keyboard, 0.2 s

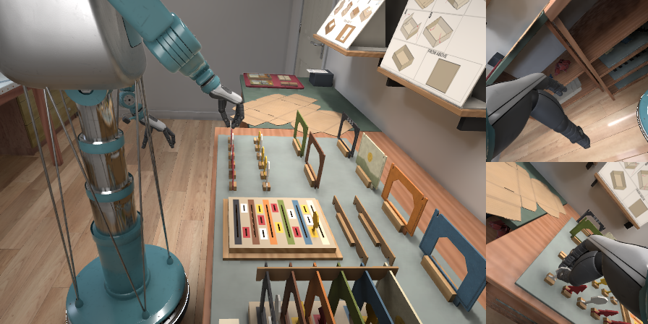R -18 397 970, 6 100 0, 100 -6 5, 1, tips 15 37 124, 21 53 125, 4 53 125. L -327 599 1178, -1 100 0, -98 -1 -21, 96, tips 15 12 123, 21 -106 124, 4 -106 125. Base. Camera 1317, 3 49 87, 100 -5 0

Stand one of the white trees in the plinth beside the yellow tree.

R> r5 x1
